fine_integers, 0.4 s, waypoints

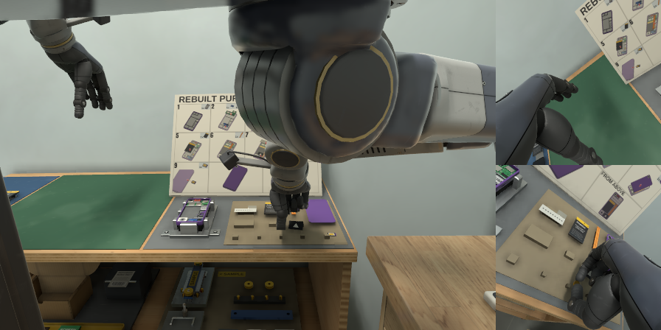R 416 -201 30, -1 0 -100, 100 -8 -1, 0, tips 18 35 106, 19 55 108, 7 44 66, -10 42 59, -22 41 54. L 489 190 271, 0 0 -100, -100 0 0, 96, tips 15 12 123, 21 -106 124, 4 -106 125, -13 -107 122, -28 -104 102. Base. Camera -192 -174 362, 95 6 -31, 5 -100 -3
41608,-20124,2980,-23033,-21286,52,0,1753,3492,10629,1866,5498,10796,679,4394,6619,-1026,4186,5874,-2165,4061,5362,48946,18955,27085,22210,-22216,-26,9600,1506,1199,12309,2108,-10570,12422,399,-10624,12529,-1252,-10686,12156,-2814,-10440,10220,0,0,0

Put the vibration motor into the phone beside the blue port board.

43793,-14139,4817,-23031,-21963,875,0,1809,3858,10456,1916,5145,10610,675,4475,6583,-1045,4213,5848,-2122,4051,5382,48964,18957,27075,22216,-22222,-34,9600,1506,1199,12309,2108,-10570,12422,399,-10624,12528,-1253,-10686,12156,-2814,-10440,10220,-2,-9,-1
